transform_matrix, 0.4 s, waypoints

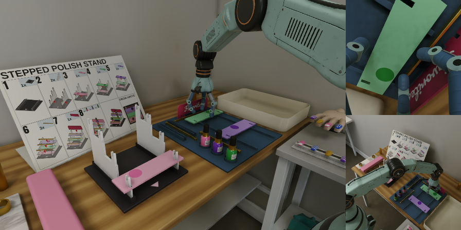R 614 -191 39, 0 1 -100, 99 14 0, 65, tips 0 -60 147, 26 15 147, -26 16 146. Base. Camera -47 385 393, 77 -50 -40, -54 -84 1
matrix: -0.141 0.990 -0.004 0.614 0.990 0.141 0.006 -0.191 0.006 -0.003 -1.000 0.039; gripper: 0.065; thumb: 0.000 -0.060 0.147; index: 0.026 0.015 0.147; middle: -0.026 0.016 0.146
base: 0.000 0.000 0.000

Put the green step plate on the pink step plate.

matrix: -0.141 0.990 0.000 0.615 0.990 0.141 0.004 -0.194 0.004 0.001 -1.000 0.023; gripper: 0.064; index: 0.026 0.015 0.146
